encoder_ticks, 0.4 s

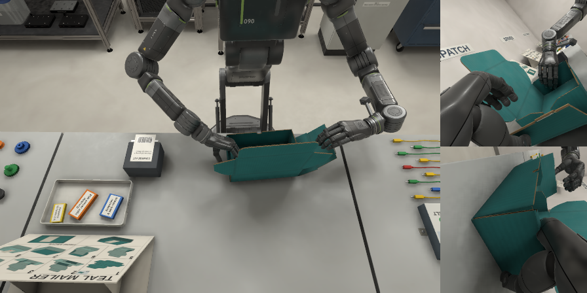R joints 25 44 -46 99 82 -40 -87, 454 -123 874, 56 19 -80, -15 98 13, 27, tips 15 26 124, 21 68 125, 5 68 125, -12 68 122, -28 70 109. L joints 14 37 -7 87 115 -74 -82, 435 206 970, 20 -66 -73, -14 71 -68, 53, tips 15 -12 124, 21 -80 125, 4 -80 125, -13 -81 121, -27 -83 109. Torso joints 387. Base. Camera 897 -156 1740, -51 0 -86, 3 100 -2
2336,2546,1528,3180,2978,1594,1061,27,15,26,124,21,68,125,5,68,125,-12,68,122,-28,70,109,2212,2464,1973,3033,3356,1205,1118,53,15,-12,124,21,-80,125,4,-80,125,-13,-81,121,-27,-83,109,387,0,0,2048

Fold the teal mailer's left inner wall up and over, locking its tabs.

2324,2542,1523,3175,2961,1612,1046,27,15,26,124,21,67,125,5,69,125,-12,68,121,-28,70,109,2281,2467,1868,3173,3198,1300,1326,50,15,-14,124,21,-80,125,4,-81,125,-13,-81,121,-27,-83,109,387,0,0,2048
